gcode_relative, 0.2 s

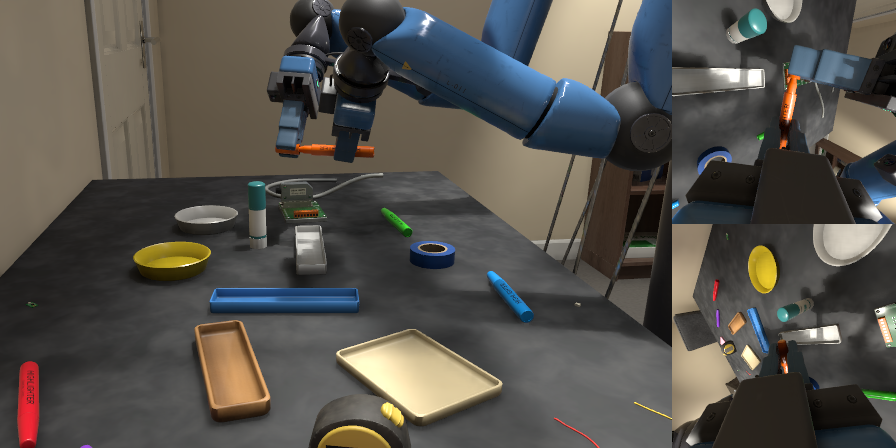R 524 -75 146, 23 58 -78, -20 -76 -62, 14. L 445 -45 148, 3 -64 -76, -20 -75 63, 14. Base. Camera 576 853 316, -12 -95 -30, -99 13 1

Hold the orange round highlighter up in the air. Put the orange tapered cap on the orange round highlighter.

T1 G91 G1 X-8.5 Y2.0 Z0.8 A0.0 B0.0 C0.0 S0.2
T2 G91 G1 X0.0 Y0.0 Z0.0 A0.0 B0.0 C0.0 S0.1
